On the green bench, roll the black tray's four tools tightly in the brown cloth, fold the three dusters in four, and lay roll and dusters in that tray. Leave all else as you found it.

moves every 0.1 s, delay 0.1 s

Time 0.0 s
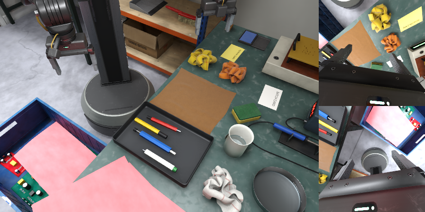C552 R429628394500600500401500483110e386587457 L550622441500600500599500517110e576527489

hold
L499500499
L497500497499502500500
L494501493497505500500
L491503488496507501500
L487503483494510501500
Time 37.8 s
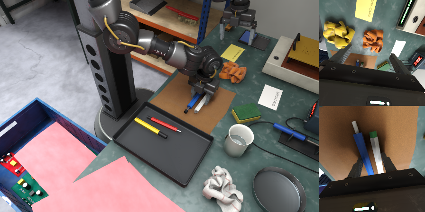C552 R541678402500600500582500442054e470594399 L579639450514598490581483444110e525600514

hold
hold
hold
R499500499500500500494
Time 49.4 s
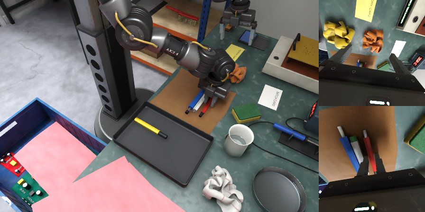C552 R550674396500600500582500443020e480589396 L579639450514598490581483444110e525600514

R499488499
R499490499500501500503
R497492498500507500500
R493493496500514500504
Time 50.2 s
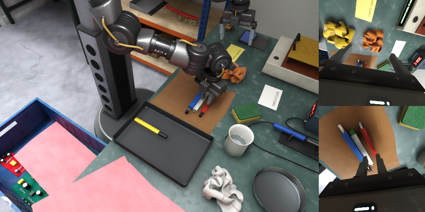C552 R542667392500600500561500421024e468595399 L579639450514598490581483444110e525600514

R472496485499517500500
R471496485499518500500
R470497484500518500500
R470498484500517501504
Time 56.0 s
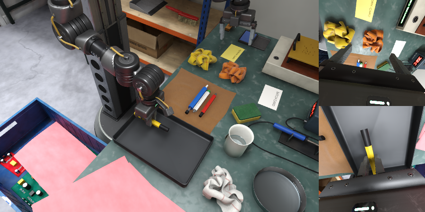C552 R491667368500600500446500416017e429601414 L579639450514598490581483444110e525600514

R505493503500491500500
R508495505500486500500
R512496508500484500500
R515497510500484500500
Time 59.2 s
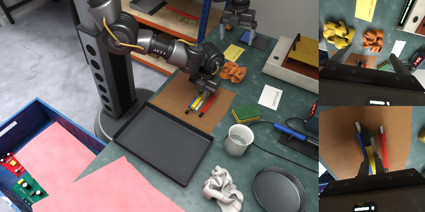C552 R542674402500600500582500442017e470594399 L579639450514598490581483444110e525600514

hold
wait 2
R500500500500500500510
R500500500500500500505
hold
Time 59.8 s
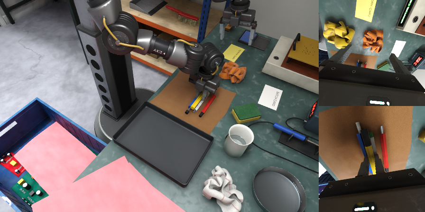C552 R542674402500600500582500442017e470594399 L579639450514598490581483444110e525600514

hold
hold
hold
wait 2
R500494500 L500500496500500500485
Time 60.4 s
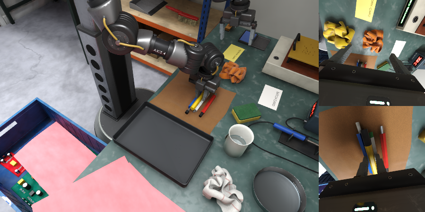C552 R542674402500600500582500442022e470594399 L579639450514598490581483444110e525600514

R500488500 L501499493500500500470
R500485499 L501499490
R500485499500500500504 L500500489500500500468
R500484497501500500500 L499500488500500502500
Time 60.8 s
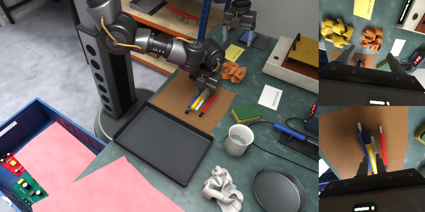C552 R542668402500600500582499442022e468595400 L579639446514598490581483444077e526600511

R501483496502500500508 L499500487501500503491
R501483493502500499500 L499500486501500504500
R502483490501500499504 L498501484501501504495
R504482487501500499500 L498501483500501504500
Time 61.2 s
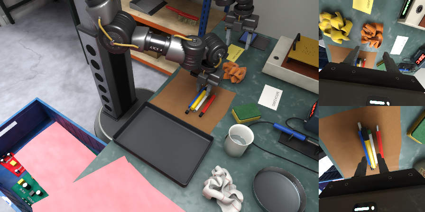C552 R542661399502600502582500442034e467595402 L579639440509599492581488443063e528599504

R504481484502500499504 L497502482500500504494
R504480481 L497502481501500504500
R504481481501500499500 L497502481501500504500
R503488488e501500505 L498501488
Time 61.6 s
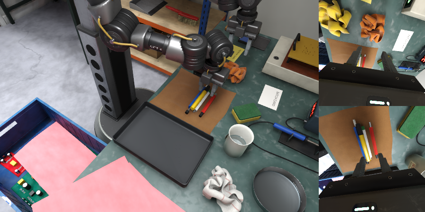C552 R544653391503600504582500442038e469595404 L577640432503600493582493443057e529597495

R501495495500500500500e497502505
Re495502504
hold
hold
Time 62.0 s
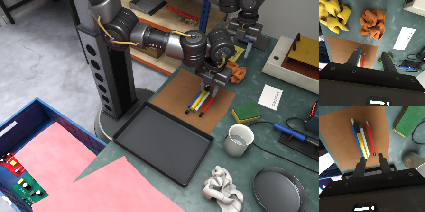C552 R544651390503600505582500442038e468595406 L577640431502600493582494443057e529596494

Re497501502
R501497495500500500504 L500500496500500501494
R503488486501500499500 L498501487501501503500
R506480476501500499508 L496502479501501504489
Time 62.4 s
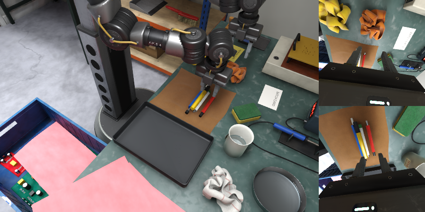C552 R544650389503600505582500442038e467595406 L577640430501600493582495443053e529596494

R507478471501500499500 L495503475501500504500
R506481475501500499500e510496491 L496502478501500503500
R503489487 L498501488
R500496497 L499499497
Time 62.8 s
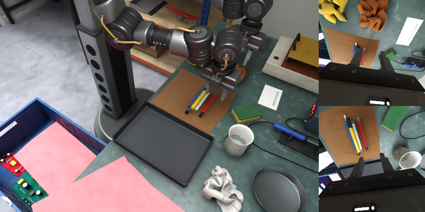C552 R547642378505600507582500442046e472593403 L575642420496600495582500442046e530593483

hold
hold
hold
hold
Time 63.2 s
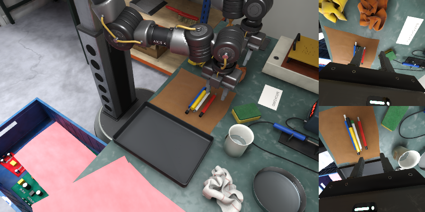C552 R547641378505600507582500442046e472593403 L575641420496600494582500442046e530593484

R500501499 L500501499
R500501500 L500501500
hold
hold
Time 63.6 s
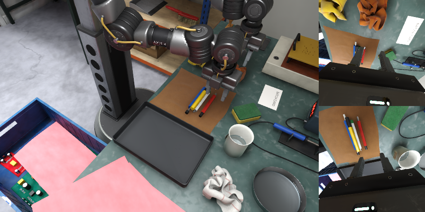C552 R547642378505600507582500442046e472593403 L575642420496600494582500442046e530593483

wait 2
L501500499
R500500500 L502500498
L503500496501500499500
L505501494502499498500
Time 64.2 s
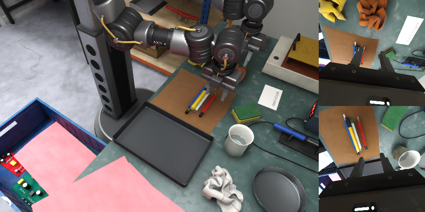C552 R547642378505600507582500442046e472593403 L576642419496600495582500442046e531592482

L506501492502499497500
L505501490e504497496
L504500489501500498500
L503500488501500497500
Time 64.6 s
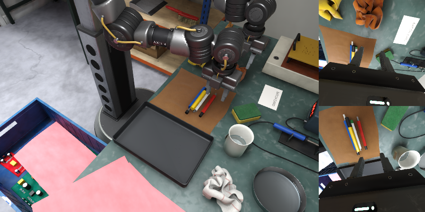C552 R547642377505600507582500442046e472593403 L578642416500600497582499443046e533590480

L501501487501500497500
L499501487500500498500e509494493
L496500487499500499500e510493493
L493501488498500500500e511492492
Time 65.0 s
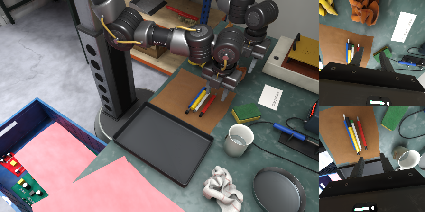C552 R547642377505600507582500442046e472593403 L578643411503600499582497443046e536589478

L491500489497500501500e510492491
L490500492497500502500e508492492
L488499494498500503500e508492492
L487499496498500503500e507492492
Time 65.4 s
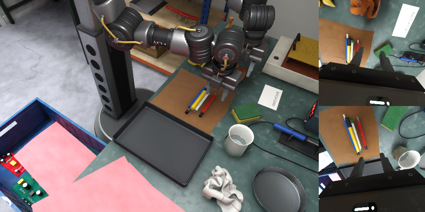C552 R547642378505600507582500442046e472593403 L574643406503600495582495443046e541584473

L488498498498501504500e507493493
L489499500499501504500e506494493
L491498501499500504500e505494494
L492498501e504495495
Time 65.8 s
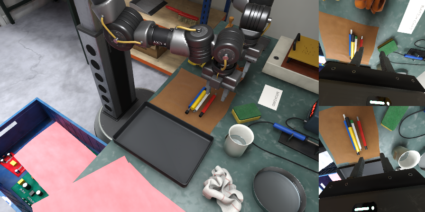C552 R547642378505600507582500442046e472593403 L569642405498600493582498442046e543582471

L493499501500500502500e504496496
L496500501e502497497
L499499500500500501500
hold
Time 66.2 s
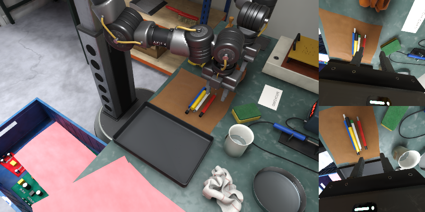C552 R547642377505600507582500442046e472593403 L567642406496600493582499443046e544581470

hold
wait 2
L499499501
L499498501
hold
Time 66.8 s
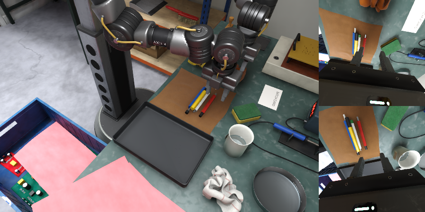C552 R547642378505600507582500442046e472593403 L567641406495600493582500443046e543581470

hold
hold
R500503500 L500503500
R500509500e501509500 L500510500e501509500
R500518500e501518500 L500518500e500518500
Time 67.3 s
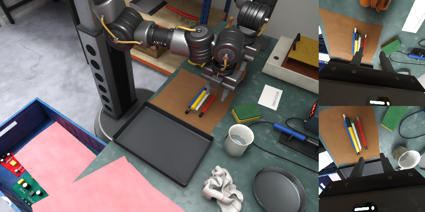C552 R547643377505600507582500442046e472595403 L567642406495600493582500443046e544582470

R500524500e500522500 L501524500e501522501
R500525500e500521499 L501526499e503521503
R500524500e500521499 L500524500e502521502
R500520500e501520500 L499520501e500521500
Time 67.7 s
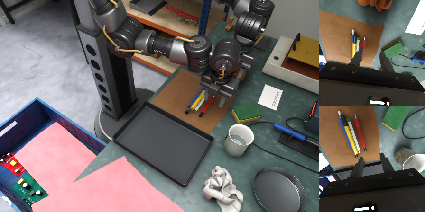C552 R547652377505600507582500442046e472602403 L567651406495600493582500443046e545590471

R500519500e501520500 L500519501e499521499
R500518500e500521500 L500518500e499521498
R500513500e500520500 L500513500e497518495
Re500510500 Le497509496
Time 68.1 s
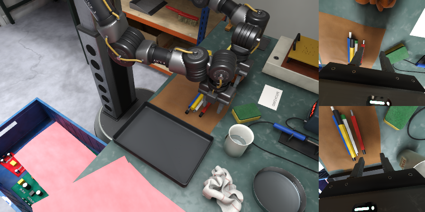C552 R547661377505600507582500442046e472611403 L567660406495600493582500443046e544599471

hold
hold
hold
hold
